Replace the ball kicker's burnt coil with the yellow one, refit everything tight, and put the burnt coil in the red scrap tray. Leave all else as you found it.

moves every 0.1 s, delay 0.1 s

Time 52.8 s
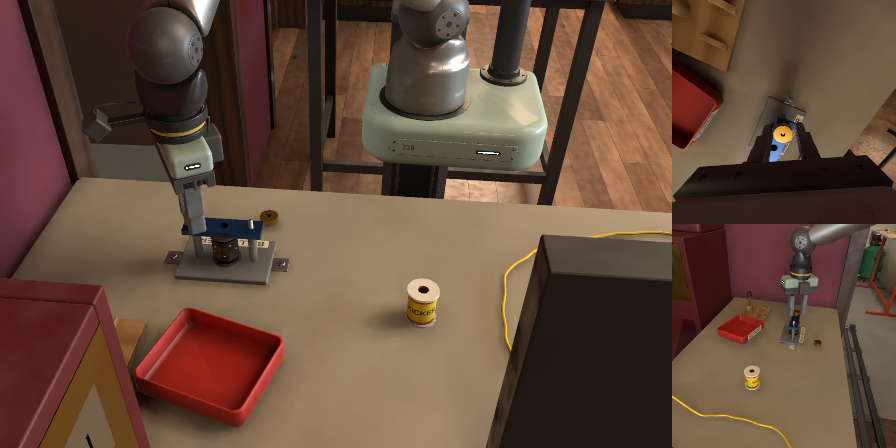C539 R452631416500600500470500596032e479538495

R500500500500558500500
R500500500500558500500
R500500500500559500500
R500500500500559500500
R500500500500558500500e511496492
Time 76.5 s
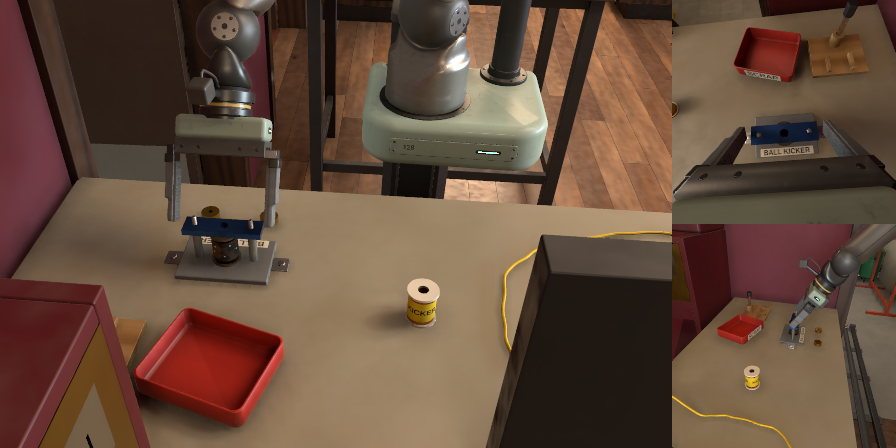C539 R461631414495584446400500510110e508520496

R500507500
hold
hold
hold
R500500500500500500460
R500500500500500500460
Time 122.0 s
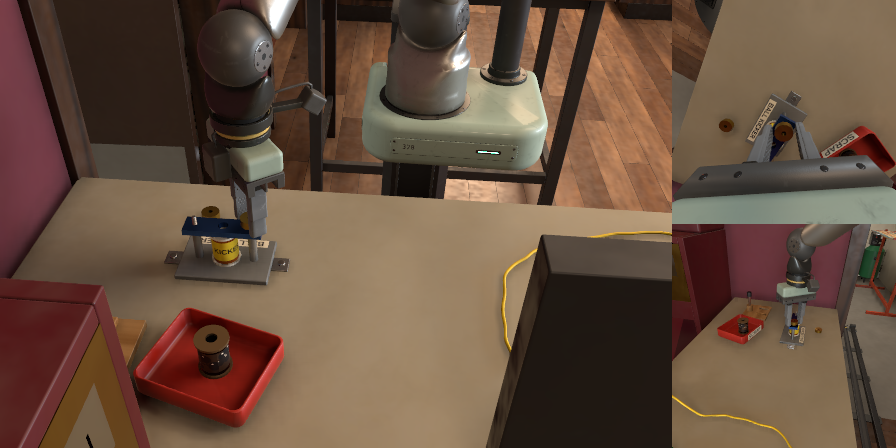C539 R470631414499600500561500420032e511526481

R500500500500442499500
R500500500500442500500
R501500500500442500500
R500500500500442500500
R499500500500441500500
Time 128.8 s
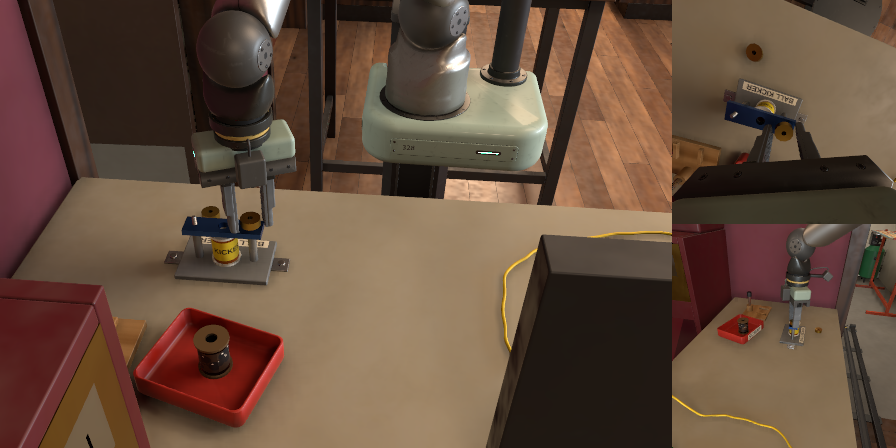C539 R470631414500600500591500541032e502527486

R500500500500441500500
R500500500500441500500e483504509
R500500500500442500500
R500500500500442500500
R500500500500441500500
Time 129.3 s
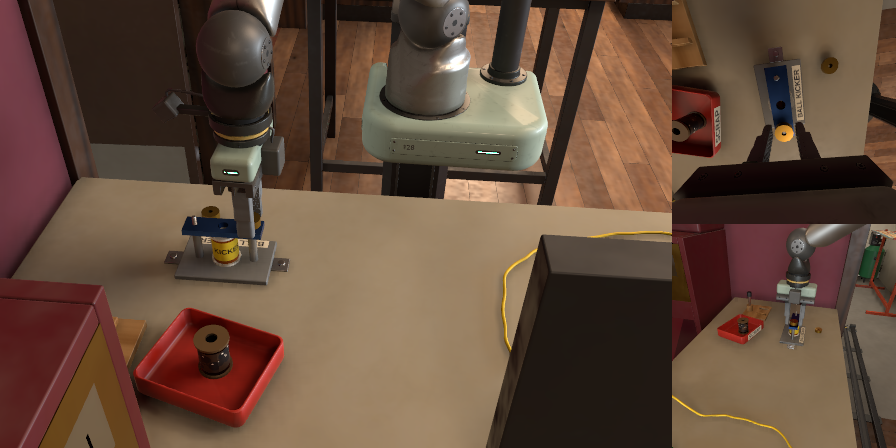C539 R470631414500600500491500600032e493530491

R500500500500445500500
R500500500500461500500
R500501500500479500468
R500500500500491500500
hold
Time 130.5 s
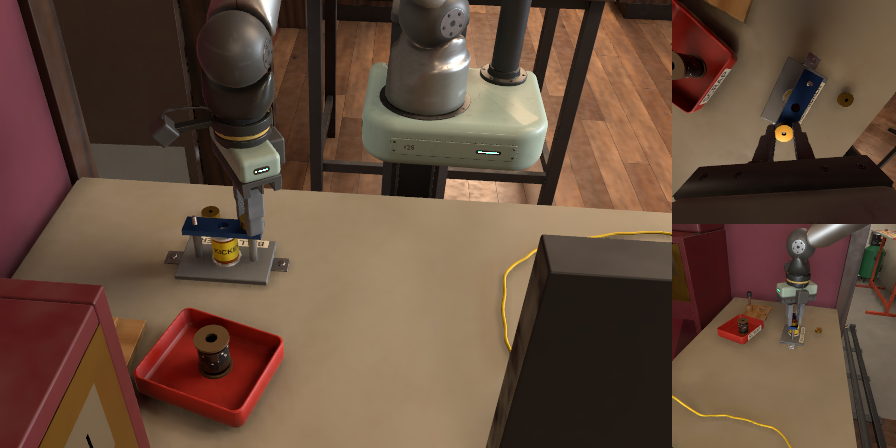C539 R470631414500600500477500597023e493530491

R500500500500558500500
R500500500500559500500
R500500500500559500500
R500500500500558500500
R500500500500558500500
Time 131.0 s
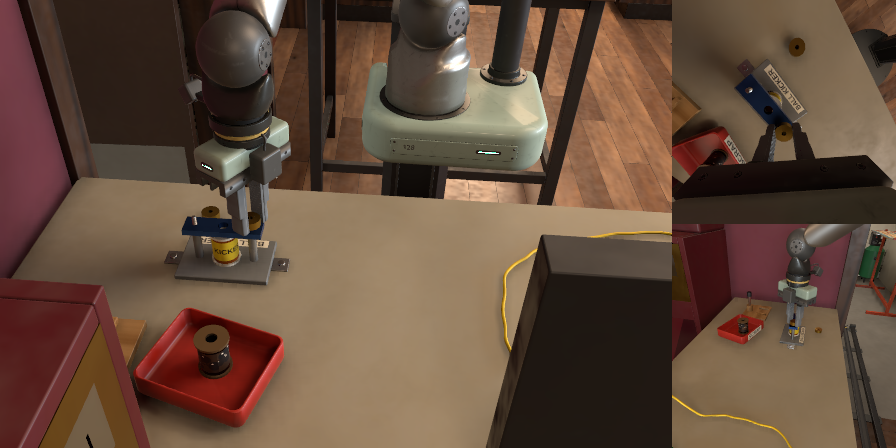C539 R470631414500600500570500571023e499528487

R500500500500559500500e510498494
R500500500500559500500
R500500500500558500500
R500500500500558500500
R500500500500559500500
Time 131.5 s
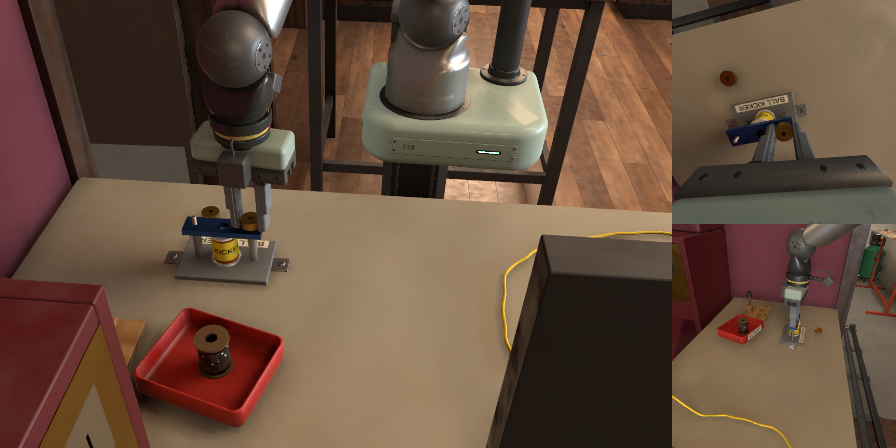C539 R470631414500600500595500468023e506526484

R500500500500559500500
R500500500500558500500
R500500500500558500500
R500500500500559500500
R500500500500559500500
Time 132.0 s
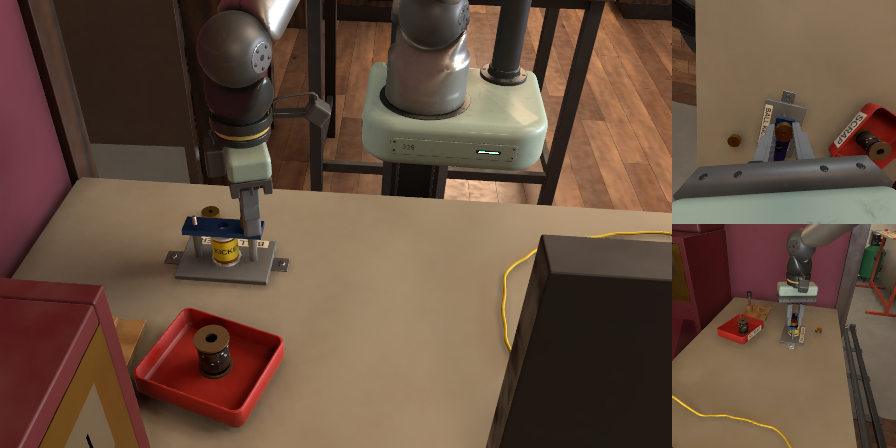C539 R470631414500600500500500400023e514526479

R500500500500558500500e509502494
R500500500500558500500
R500500500500558500500
R500500500500558500500
R500500500500555500500
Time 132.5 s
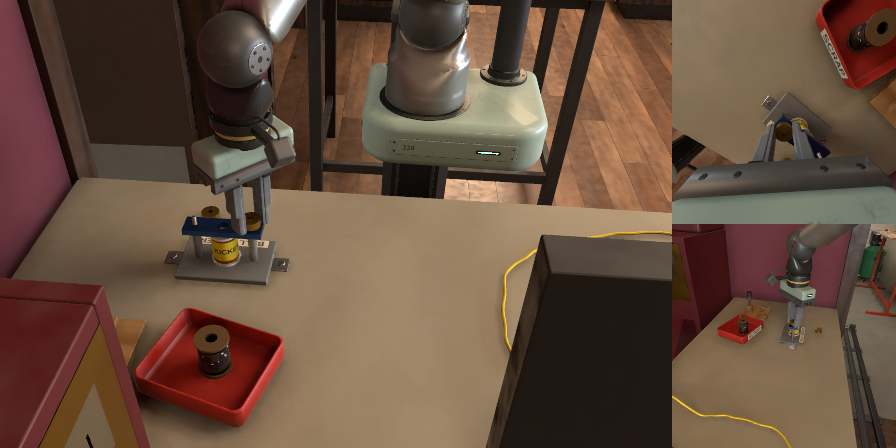C539 R470631414500600500410500456023e521527475

R500500500500540500500
R500500500500522500510
R500500500500509500509
hold
hold
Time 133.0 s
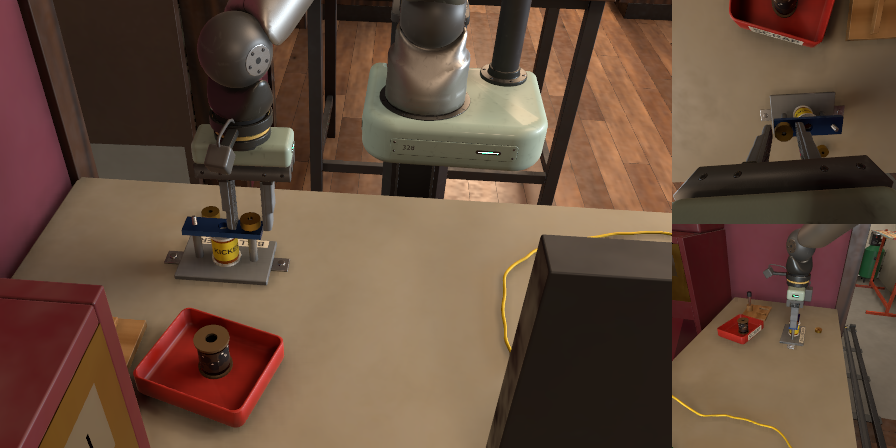C539 R470631414500600500400500507032e523528473

hold
hold
R500500500500477500500
R500500500500453500500
R499500500500446500500
R500500500500446500500
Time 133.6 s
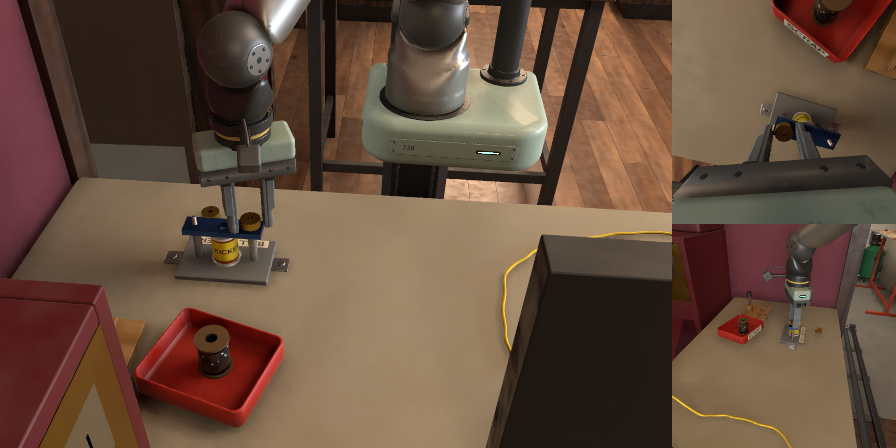C539 R470631414500600500407500462032e521527474

R500500500500445500500
R500500500500445500500
R500500500501446500500e486498508
R500500500501446500500
R500500500500446499500
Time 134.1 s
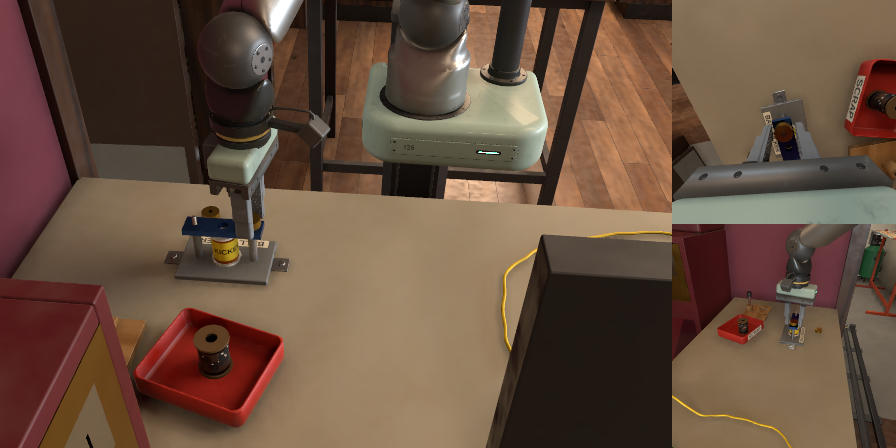C539 R470631414499600500486500401032e515526478

R501500500500445499500
R500500500500446500500
R500500500500446500500
R500500500500445500500
R500500500500446500500
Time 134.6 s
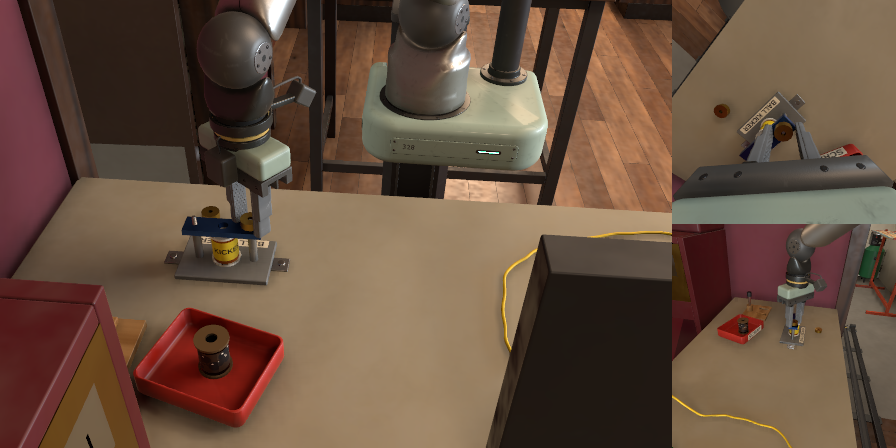C539 R470631414500600500585500448032e507526483

R500500500500446500500
R500500500500446500500
R500500500500446500500
R500500500500445500500
R500500500500445500500
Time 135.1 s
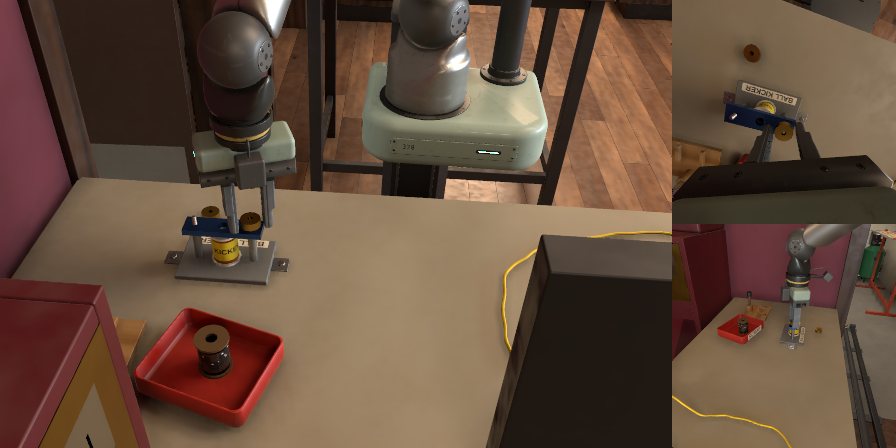C539 R470631414500600500593500538032e503527485

R500500500500446500500e485504508
R500500500500446500500
R499500501500448500500
R500500500500463500500
R500500500500480500468
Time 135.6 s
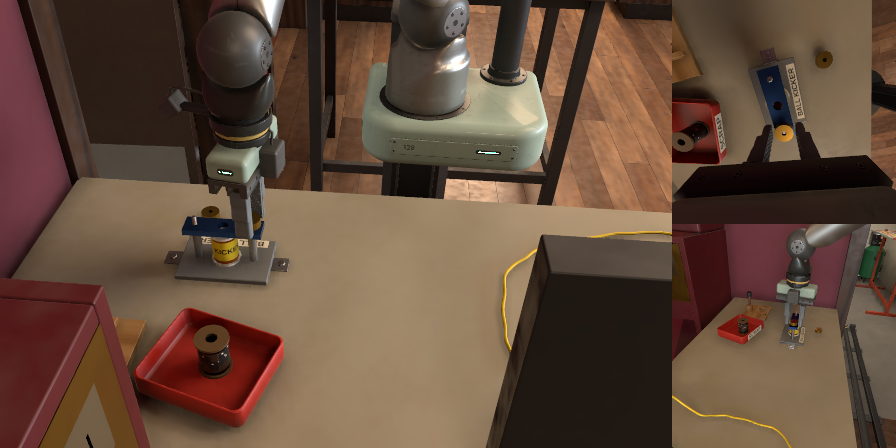C539 R470631414500600500514500599032e494529490

R500500500500491500500
R500500500
hold
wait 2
R500500500500523500500
R500500500500546500500
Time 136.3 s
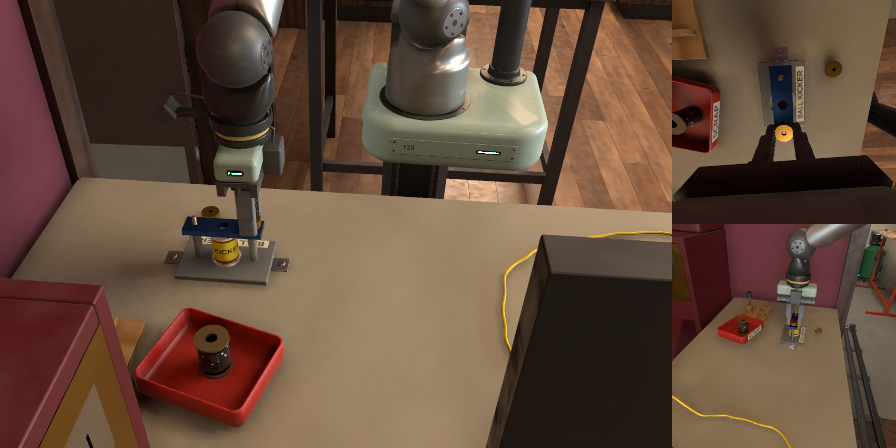C539 R470631414500600500511500599023e495529490

R500500500500553500500
R500500500500553500500
R500500500500553500500
R500500500500553500500
R500500500500553500500
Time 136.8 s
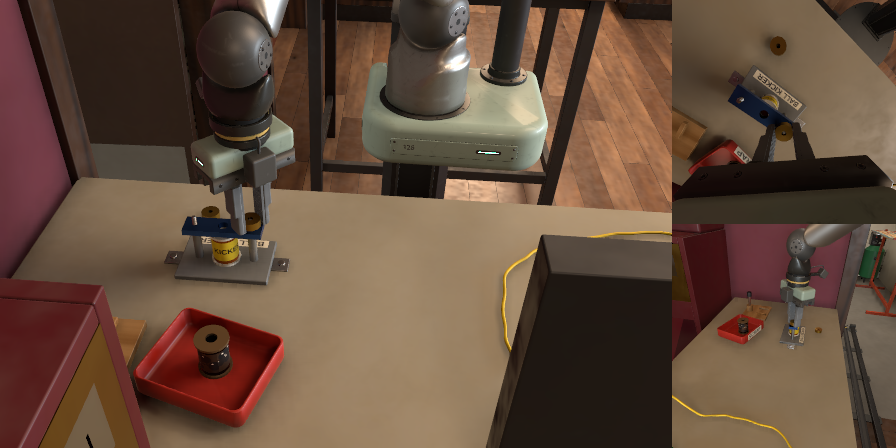C539 R470631414500600500585500552023e501527486

R500500500500553500500
R500500500500553500500
R500500500500553500500
R500500500500553500500e508500495
R500500500500553500500
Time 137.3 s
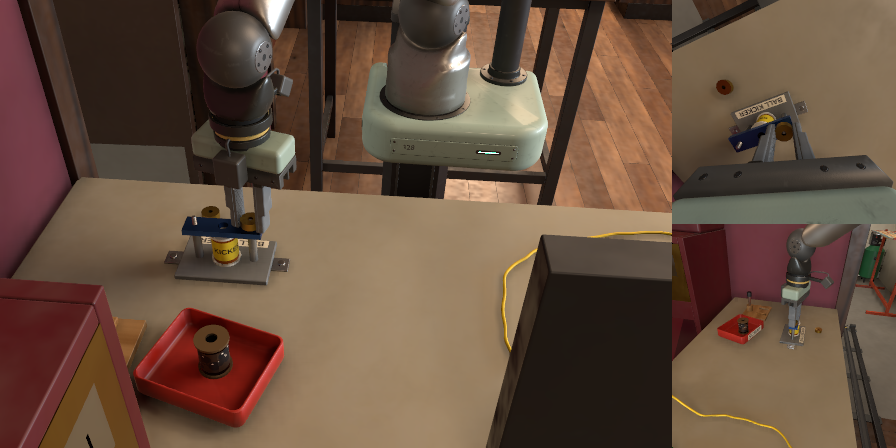C539 R470631414500600500589500455023e507526483

R500500500500554500500
R500500500500552500500
R500500500500547500500
R500500500500540500500
R500500500500533500500
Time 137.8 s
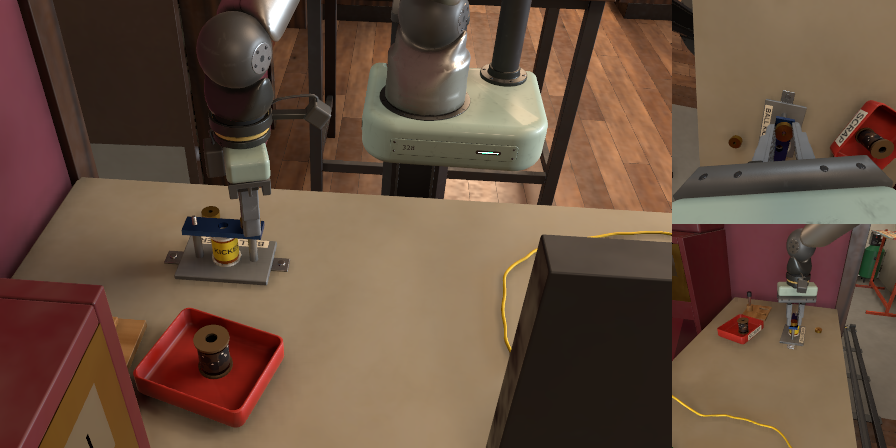C539 R470631414500600500512500401023e513526480

R500500500500527500500
R500500500500521500500
R500500500500515500500
R500500500500509500500
hold
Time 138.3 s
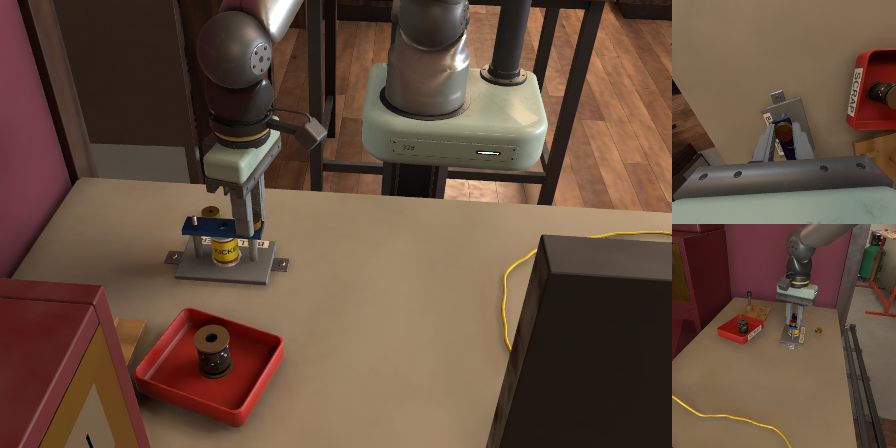C539 R470631414500600500466500406023e515527478

hold
R500500500500501500511
hold
hold
hold
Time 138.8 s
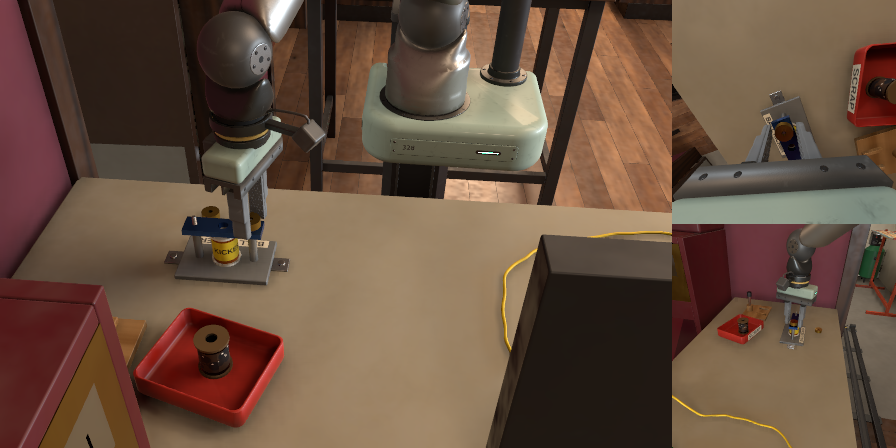C539 R470631414500600500463500407034e516527478

hold
hold
R499485501500495500500
R498471503500487500500
R493471510500472500500
R487480516500457500500
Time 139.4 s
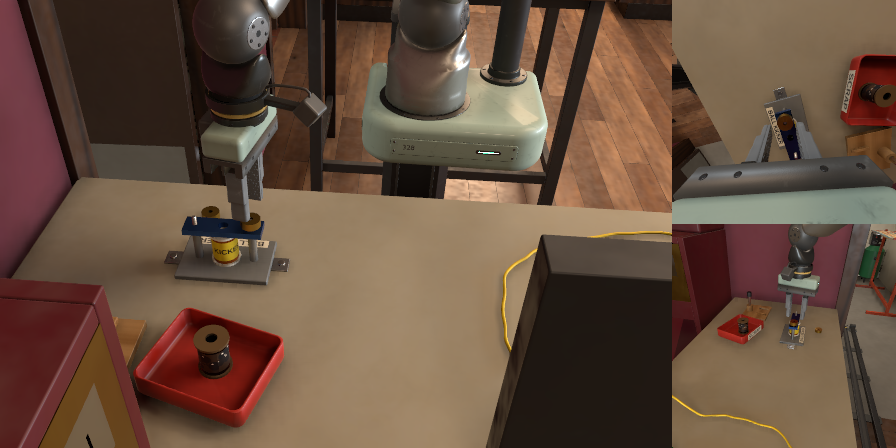C539 R469623415500600500477500403034e516525481

R482495522500449500500
R481510526500447500500
R481519525500446500500
R483522523501446500500
R484525521501446500500e479504508
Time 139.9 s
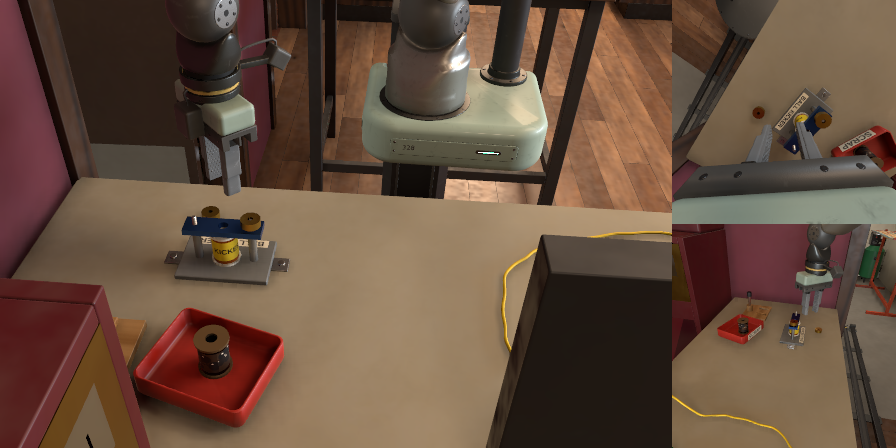C539 R460625428500600500568500427034e510522489

R485526520500448500500e477505509
R487527518500456500500
R490525513500466500500
R494516507500481500500
R498507503
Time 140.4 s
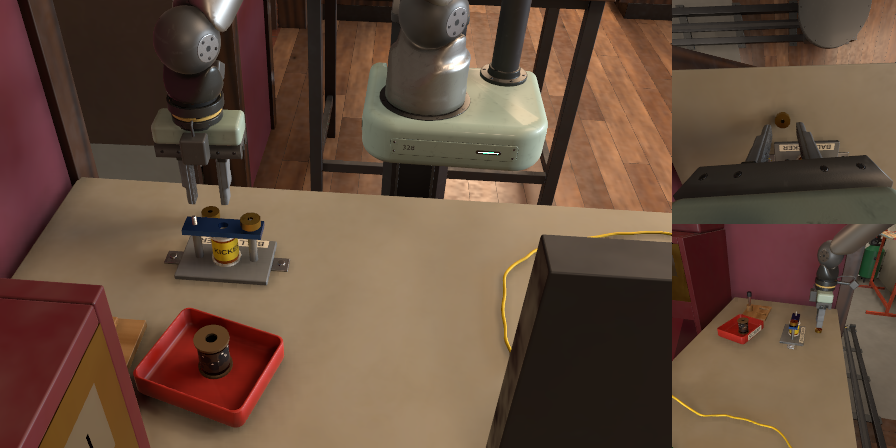C539 R453639437500600500600500499034e499525493

hold
hold
hold
R500505501
R500511501
R500513501
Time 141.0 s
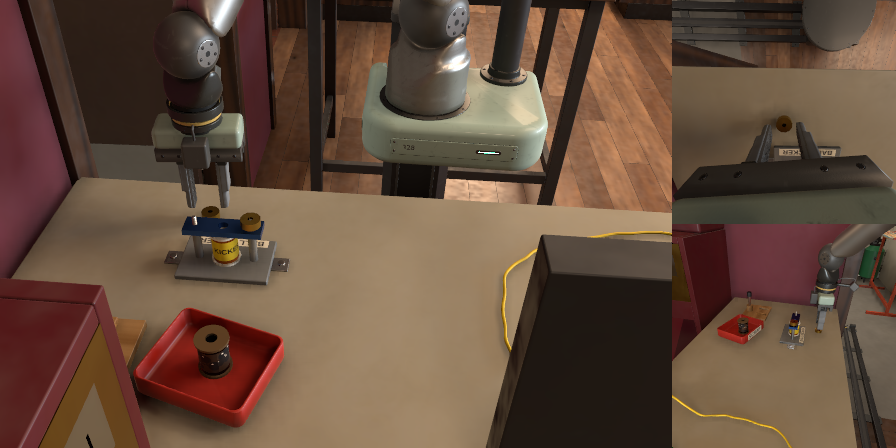C539 R453641438500600500600500501034e498526492

R501512500
R500509500
R500505500
R500502500
hold
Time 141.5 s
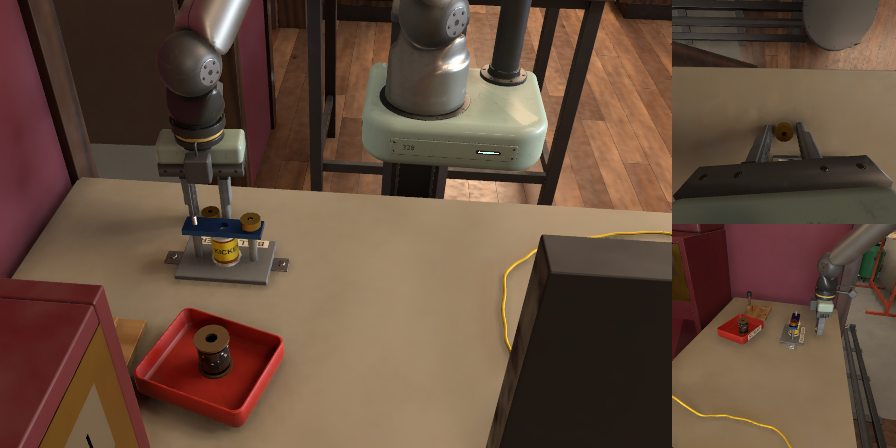C539 R453646438500600500600500501034e496528490

R500500500500500500466
hold
hold
hold
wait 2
R500486499500488500500
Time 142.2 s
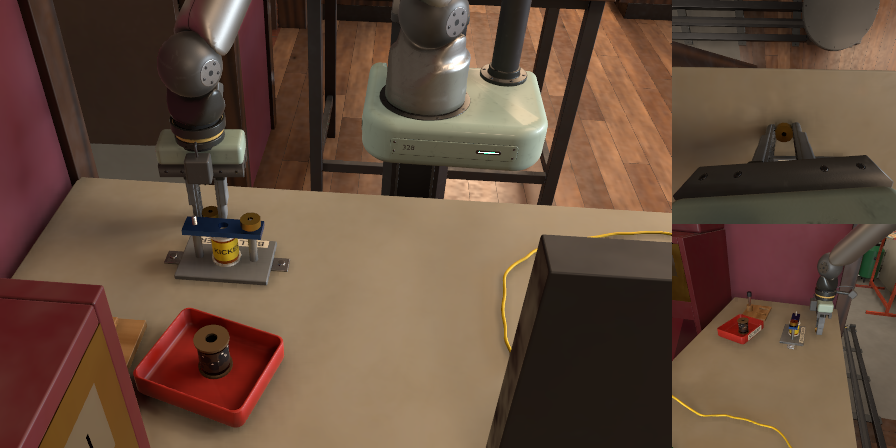C539 R453647438500600500600500501023e496528490

R500472499500475500500
R500466497500462500500
R499467494500451500500
R499469490500446500500
R500471487500445500500
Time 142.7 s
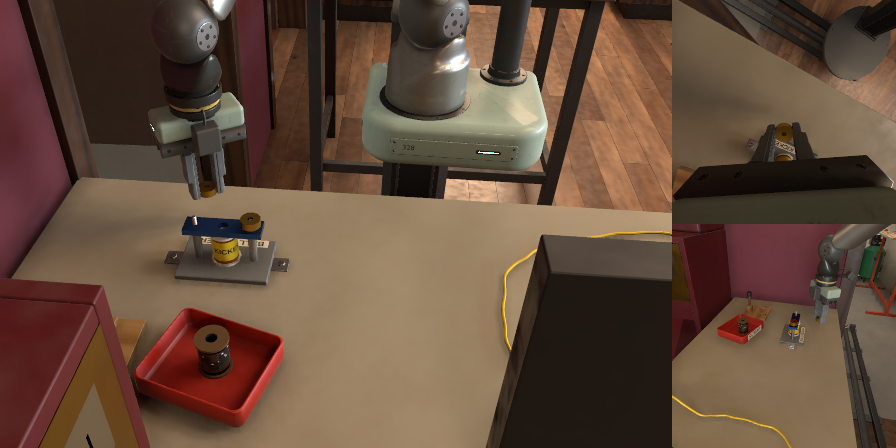C539 R453631436500600500578500562023e498524498

R500476481500446500500
R499481476500446500500
R498489471500445500500
R499498470500447500500
R500509473500458500500
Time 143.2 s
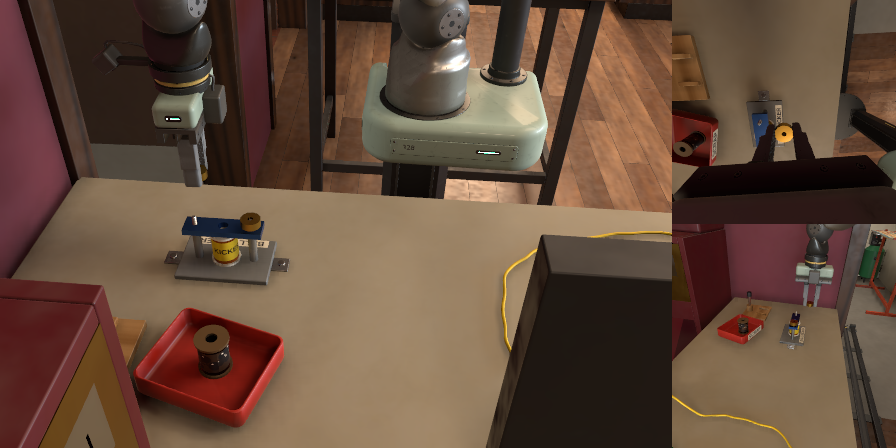C539 R452621425500600500495500600023e493527497

R500515478500470500500
R500512488499484500500
R500505496
R499501501500500500500
hold
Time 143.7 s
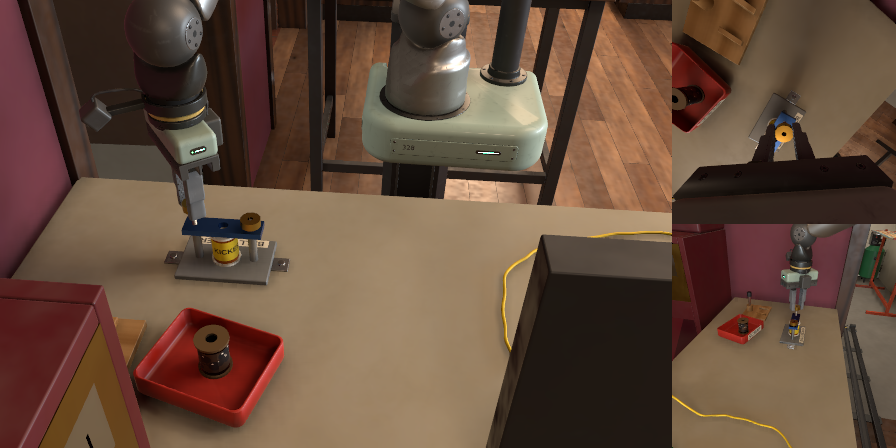C539 R452626416500600500449500586023e486533492

R500500500
hold
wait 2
R500503500
R500506500
R500507500
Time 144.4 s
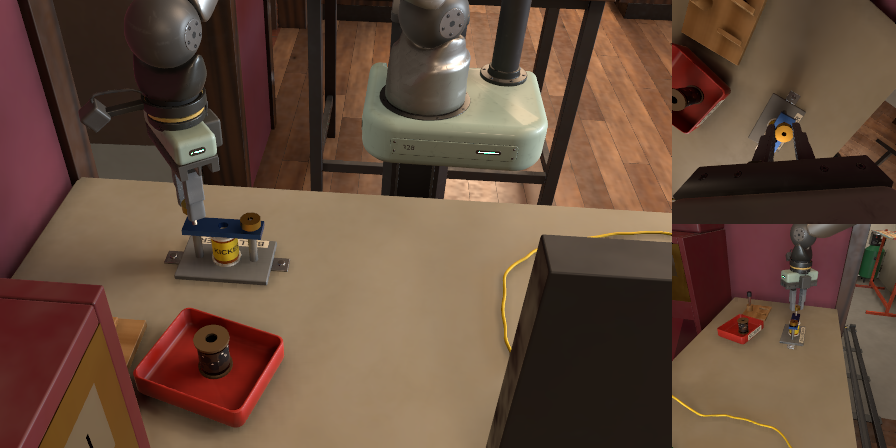C539 R452627416500600500449500586023e486533492

R500507500
R500507500
R500505500
R500503499
hold
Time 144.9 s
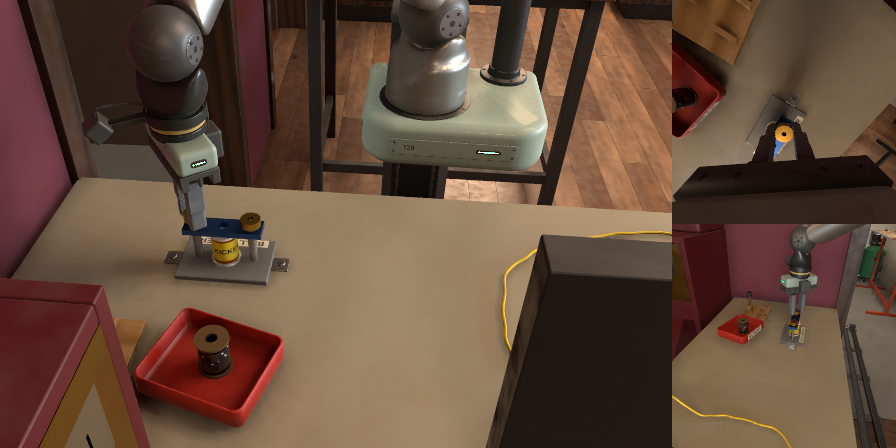C539 R452630416500600500449500586023e485534491

hold
R500501500500525500500
R500501500500550500500
R500501499500558500500
R500501499500559500500
